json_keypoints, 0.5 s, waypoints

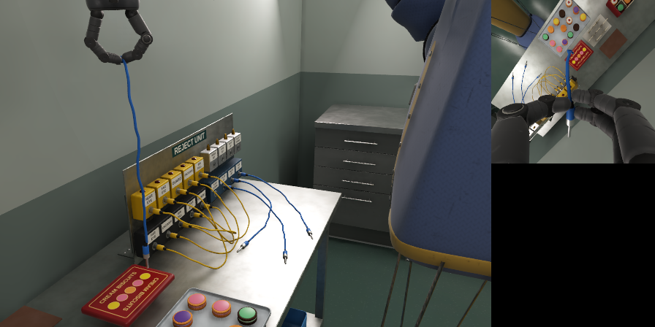R 792 45 586, 0 0 -100, 80 60 0, 2, tips 0 -15 159, 15 6 160, -15 12 160. Base. Camera 148 821 689, 37 -86 -35, -92 -39 -2
{"arm": {"points": [791.3, 45.4, 706.3, 782.8, 38.1, 586.4, 800.4, 51.4, 586.3], "thumb": [0.0, -15.1, 158.5], "index": [15.2, 6.4, 160.4], "middle": [-15.2, 12.4, 160.1]}, "base": [0.0, 0.0, 0.000]}

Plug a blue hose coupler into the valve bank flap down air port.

{"arm": {"points": [681.8, -4.9, 706.7, 678.4, -14.5, 586.7, 684.5, 4.6, 586.6], "thumb": [0.0, -8.6, 154.6], "index": [15.2, -0.5, 156.4], "middle": [-15.2, 5.7, 156.9]}, "base": [0.0, -0.1, 0.000]}
